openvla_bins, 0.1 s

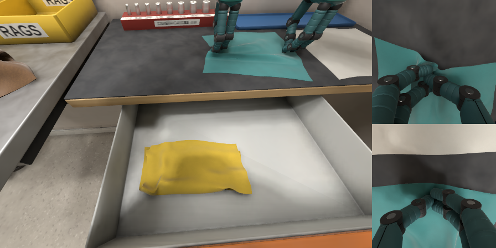R 283 -212 335, 1 54 84, 7 84 -53, 0, tips 0 -9 146, 12 3 146, -12 3 147. L 84 -208 333, 1 54 84, -8 -84 54, 0, tips 0 -6 139, 12 -10 144, -12 5 142. Base. Head -4 58. Camera 1028, 0 -53 -85

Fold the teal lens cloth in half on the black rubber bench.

128 128 126 128 128 128 91 128 120 127 128 137 128 128 137 126 128 127 127 128 128 128 0 128 128 128 128 128 128 128 128 128 128 128 128 128 128
